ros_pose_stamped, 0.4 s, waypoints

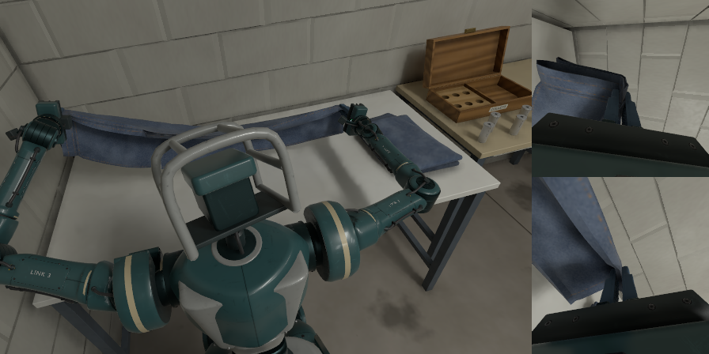R 660 -514 990, 100 9 -4, 6 -23 97, 8. L 598 425 1204, 97 10 -23, 25 -20 95, 7. Base. Camera -371 0 1673, 73 -13 -67, -24 -97 -7
right_pose: {position: {x: 0.6597, y: -0.5136, z: 0.9897}, orientation: {x: 0.547, y: 0.471, z: 0.562, w: 0.405}}
right_gripper: {position: 0.0077}
left_pose: {position: {x: 0.5980, y: 0.4252, z: 1.2041}, orientation: {x: 0.589, y: 0.520, z: 0.504, w: 0.359}}
left_gripper: {position: 0.0073}
base: {forward: 0.0000, left: 0.0000, turn_left: 0.000}

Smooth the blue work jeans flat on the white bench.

right_pose: {position: {x: 0.6285, y: -0.5169, z: 1.0065}, orientation: {x: 0.558, y: 0.488, z: 0.541, w: 0.397}}
right_gripper: {position: 0.0060}
left_pose: {position: {x: 0.5784, y: 0.4334, z: 1.1992}, orientation: {x: 0.595, y: 0.533, z: 0.487, w: 0.352}}
left_gripper: {position: 0.0056}
base: {forward: 0.0001, left: 0.0000, turn_left: 0.000}
